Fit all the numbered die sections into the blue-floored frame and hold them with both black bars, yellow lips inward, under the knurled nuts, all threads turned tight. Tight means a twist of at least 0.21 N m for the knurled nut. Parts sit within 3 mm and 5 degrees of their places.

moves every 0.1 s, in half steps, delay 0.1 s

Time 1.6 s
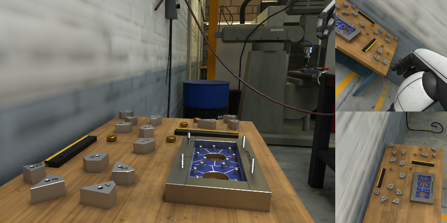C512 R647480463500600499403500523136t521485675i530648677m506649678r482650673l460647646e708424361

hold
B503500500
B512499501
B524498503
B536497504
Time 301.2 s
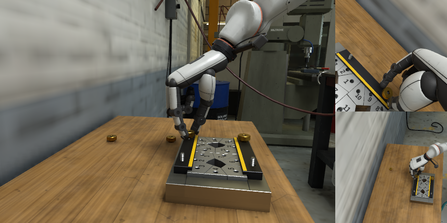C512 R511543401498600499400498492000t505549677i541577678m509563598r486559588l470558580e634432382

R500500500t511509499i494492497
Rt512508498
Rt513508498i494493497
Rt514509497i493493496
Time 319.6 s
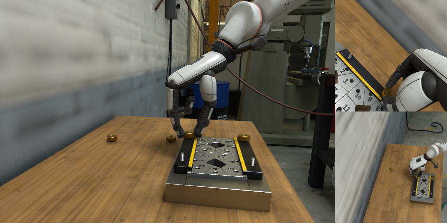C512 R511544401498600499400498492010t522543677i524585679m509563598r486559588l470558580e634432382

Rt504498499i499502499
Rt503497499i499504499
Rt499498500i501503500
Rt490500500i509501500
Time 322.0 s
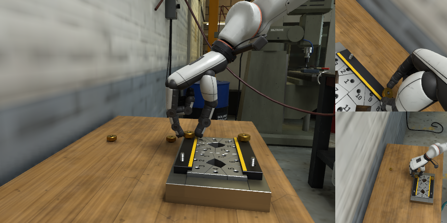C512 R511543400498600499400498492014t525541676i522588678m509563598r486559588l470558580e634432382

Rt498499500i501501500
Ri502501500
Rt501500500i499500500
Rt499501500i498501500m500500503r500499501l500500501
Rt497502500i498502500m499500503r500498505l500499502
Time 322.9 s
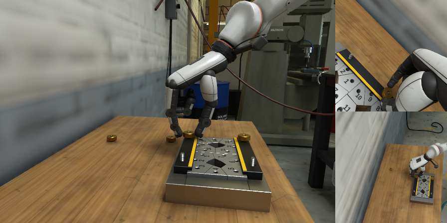C512 R511543400498600499400498492013t522541676i522588679m509562604r486557593l470556583e634432382

Rt500504499i500496498
Rt501515497i502486495m500500497r499501497l500500498
Rt502524493i504477491m500499495r500500496l501500496
R502498501500504500500t502527492i504474490m500500495r500500496
R502498501500516500500i504474490m500500495r500500496l501501496
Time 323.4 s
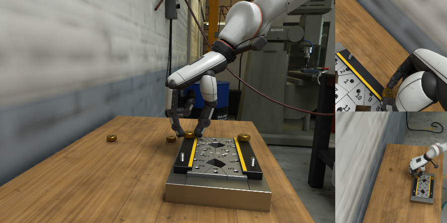C512 R511544400498600499400498492010t522542676i522586678m509562603r486557591l470556583e634432382

R502498501500524500500m500500496r500500496l501501496
R502498501501526502500m500500496r500500496
R502498501501526502500m500500496r500501496l500501497
R502498501502528499500m500500496r499501496l500501497
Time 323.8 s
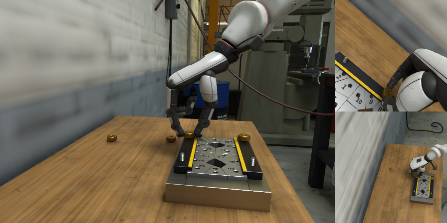C512 R511544400498600499400498508010t520543676i522586678m509562598r486557586l471557578e636432381

R502498501502526499500t505525492m500500496r499501496l500501497
R502498499500524500500t506525492m500500496r499501497l500501497
R502498501500522500500m500500496
R502498501500520500500t508525492m500501497r500502498l500501498
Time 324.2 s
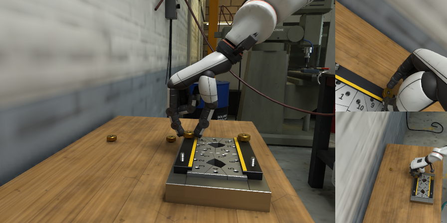C512 R511544400498600500404498527009t518544676i522585678m509563593r486558582l470558574e638432381

R502498501500520500500
R502498499500522500500
R502498499502522499500t510525492m500500499r499502499
R502498501502522499500
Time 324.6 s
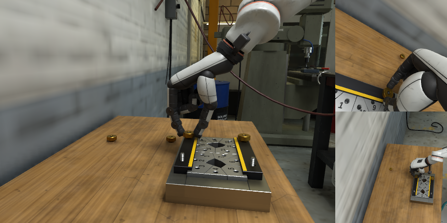C512 R511544400497600500409498541009t516544676i522585677m509564590r486559580l469559572e638432381

R502498501500522500500t513525492i504476491
R502498499500520500500
R502498499500518500500
R502498499499514498500
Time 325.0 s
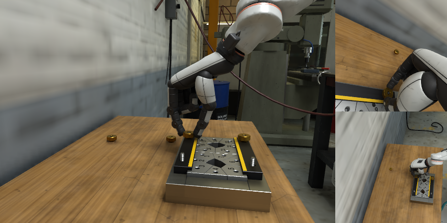C512 R511544401497600501416497555008t515544675i522584677m509564589r485561579l469559572e636432381

R502498501499510498500t515525492i504477492
R502498501500510500500
R502498499500510500500
R502498499500508500500
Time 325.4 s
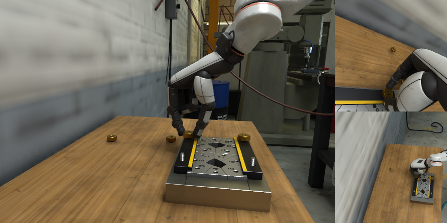C512 R511544401498600501421498561008t516545676i524584678m509564589r485561579l469559572e635432381

R502498499500508500500t516526492i502477491
R502498499500508500500
R502498499499510498500
R502498501499510498500t517526491
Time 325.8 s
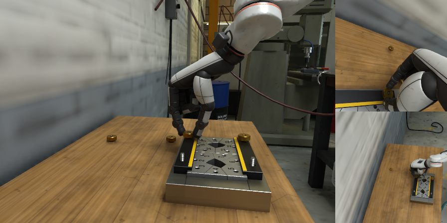C512 R511544400497600501424497565008t516544676i523584678m509564589r485561579l469559572e634432381

R502498501500508500500
R502498499500498500500
Rt518527491i503478492
hold
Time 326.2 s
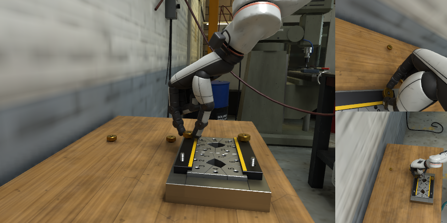C512 R511544400498600501425498567009t517544676i523585678m509564589r485561579l469559572e634432381

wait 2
Rt508514496i501488496
R502496499t499500500i500499500
Rt500499500i500501500
R501494502t501498500i500501500
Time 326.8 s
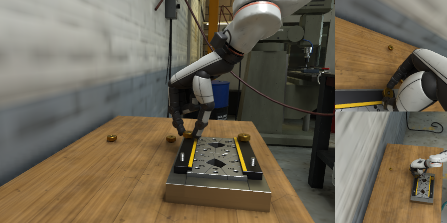C512 R511543400498600501425498566010t518543676i522586678m509564589r485561579l469559572e634432381

R501486504500500500500t502498500i500501500
R500478506500496500500t501498500i500502500
R496472522500486500500t501493500i499509500m500499506r500498505l501498505
R490476538500474500500t501495501i499509500l500498505
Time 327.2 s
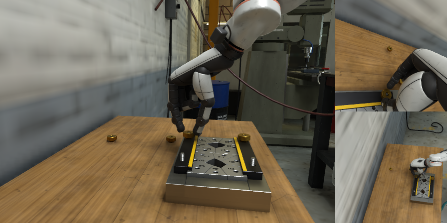C512 R511541401498600501425498566014t519541676i523587678m509564589r485561579l469559572e635432381

R489484544500472500500m500499511r501496506l501498508
R490492540501474502500t501500500r500499507l501499506
R490498538501474502500m500501506r500499506l500500504
R490498540501474502500t501500500m500500503r500501505l500500502
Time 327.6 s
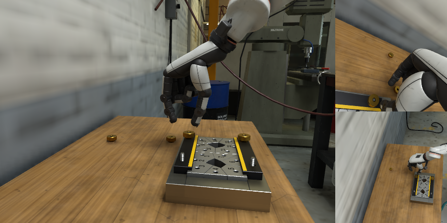C512 R509537409498600501413498549023t520536677i522597678m509562600r486557587l469556580e636432381

R490498540501474502500m500500503r500500503l500500502
R490498540501476502500m499500503r500500503
R490498540501476502500m499500503l501500502
R490498538501474502500l501499501
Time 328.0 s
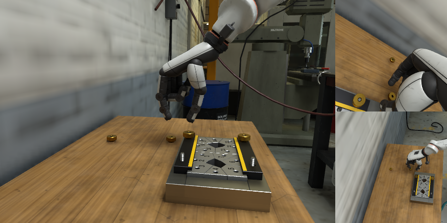C512 R506537418498600500405498531023t521535677i522597678m509562603r486557593l469556583e632432383

R490500538501474502500m500500501l501499501
R490500538500476500500
R489502536500476500500
R491516536501476502500
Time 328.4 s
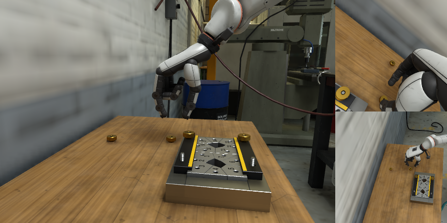C512 R503538426498600500401498512023t521535677i522597678m509562605r486557594l470555584e626433387

R492532531501478502500
R497548518
R501550504
R504542499
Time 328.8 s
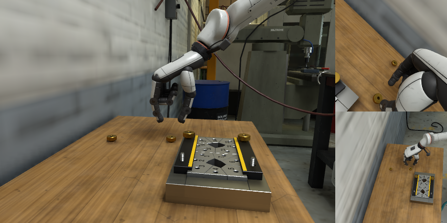C512 R501544432497600500400497497023t521536677i522597678m509562605r486557594l470555585e618435392

R502524499501500502500
R502510499
hold
hold
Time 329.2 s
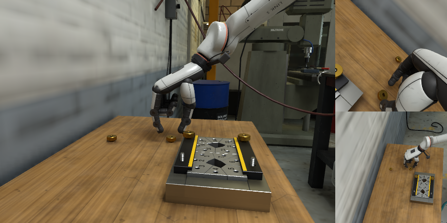C512 R501551432497600499400497497023t521536677i522597678m509562605r486557594l470555585e616436394

R502498499
Rt500501500
R502504499
R501512498
R503518497500498500500
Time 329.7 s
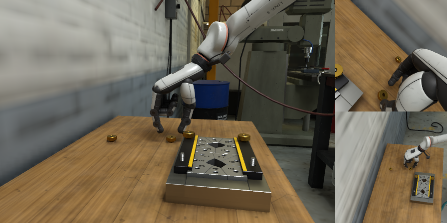C512 R502551432497600500400497497022t521536677i522597678m509562605r486557594l470555585e615436394

R503522497
R502520499
R502518499
R502510499
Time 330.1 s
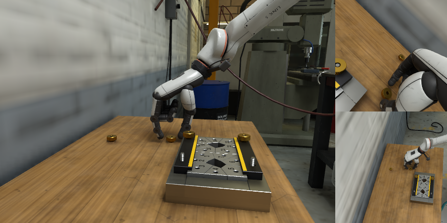C512 R502556432497600500400497496022t521536677i522597678m509562605r486557594l470555585e613437395

hold
hold
Rt500504500i499495500
Rt500505500i499494500
Ri500494500
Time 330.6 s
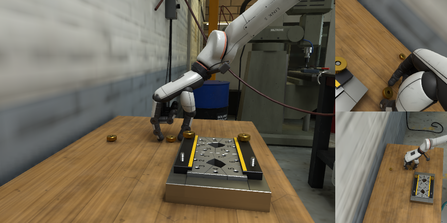C512 R502557432497600500400497496021t521537677i522596678m509562605r486557594l470555585e613437395

Rt500506500i501493500
Rt500506500i501493500
Ri500493500
Rt500507499i500493499
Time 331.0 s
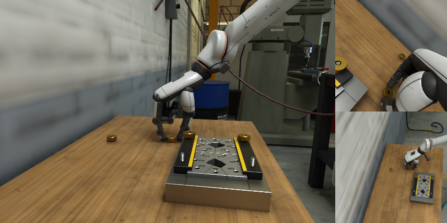C512 R502556432497600500400497496013t521541677i522588679m509562605r486557594l470555585e613437395

Rt500504499i500496499
Rt501515496i502487496m500500497r500500497l500500498
Rt502525492i504477491m500499495r500500496l501500496
Rt503530490i505473489m500500495r500500496l501501496
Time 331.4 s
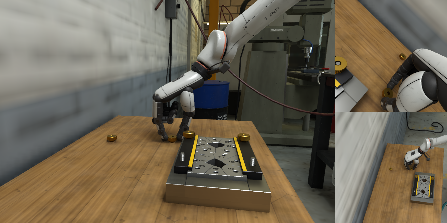C512 R502557432497600500400497496010t521542677i522585679m509562605r486557593l470555584e613437395

R500502500m500500495r500500496l501501496
R500498500i505473490m500500496r500500496l501501496
R500488500m500500496r500501496
R501470498m500500496r500501496l500501497
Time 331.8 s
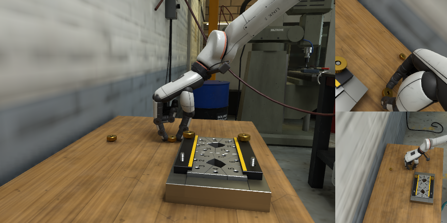C512 R502557432497600500400497496008t521544677i523584678m509562598r486557588l470556579e613437395

R502446493i503472489m500500496r500501496l500501497
R503430482t505528491m500500496r500501496l500501497
R505430457m500500496r499501497l500501497
R505442428
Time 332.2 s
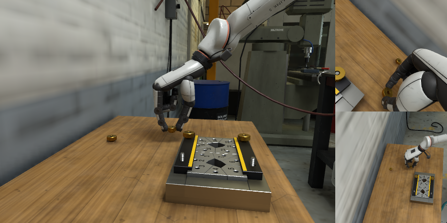C512 R502547430496600500400496496008t520544676i525584679m509562593r486558583l470558575e618435392

R507462396499498498500t506528491m500501497r499502498l500501498
R508482379499496498500
R509494375
R510498377
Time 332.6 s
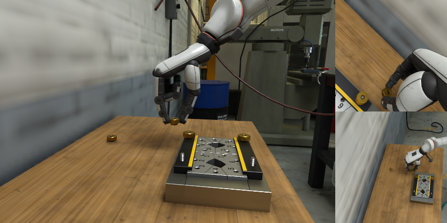C512 R503538409497600500400497495008t521544677i525584679m509563589r486560580l469559572e628433384

R508498378498496499500
R508498379
R509498388t506528491m500501500r500501499
R508498407498498501500
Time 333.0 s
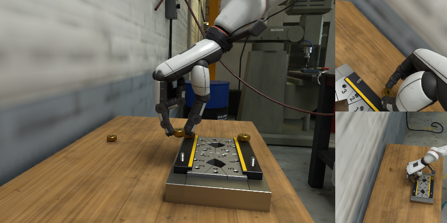C512 R504538382498600501400498493009t521544677i525584679m509563589r485560580l469559572e634432381

R505498434
R503500460496498499500
R502500483
hold
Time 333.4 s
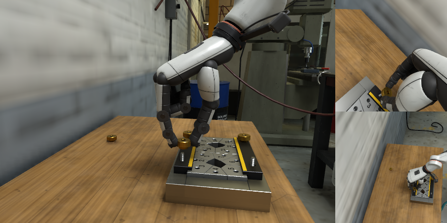C512 R505538366498600501400498492009t523544677i525584679m509564589r486561579l469559572e635432381

hold
hold
hold
R501498502
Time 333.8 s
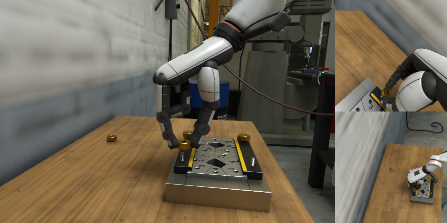C512 R505538366498600500400498492009t523544677i525584679m509564589r486561579l469559572e635432381

R501498504
hold
R501498502
hold
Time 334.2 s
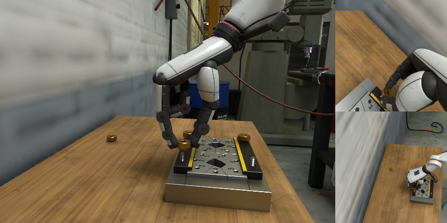C512 R505538366498600499400498492009t523544677i525584679m509564589r486561579l469559572e635432381

hold
R501500502
R501502502
R501506504
R501508504
R501508502
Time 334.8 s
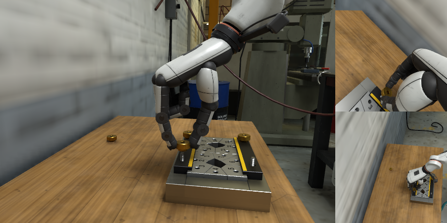C512 R505539366498600499400498492009t523544677i525584679m509564589r486561579l469559572e634432381

R502506501
R502508501
R502508501
R502508499t506529491
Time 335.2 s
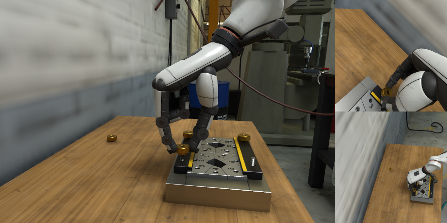C512 R505541366498600499400498492009t523544677i525584679m509564589r486561579l469559572e633432381

R502506499
R501504502
R501504502
R502504499
